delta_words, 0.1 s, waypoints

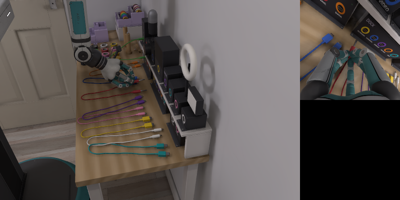R -103 635 1000, 72 67 16, 1 23 -97, 9, tips 0 -13 145, 10 -4 144, 7 9 144, -6 11 145, -11 -6 144. Base. Camera 682, -1 60 80, 100 2 0

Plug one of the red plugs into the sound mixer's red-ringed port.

R left 6 up 2 away 22 ccw 7 tipleft 1 close 9t500502498i497501499m499499499r502494498l503503498
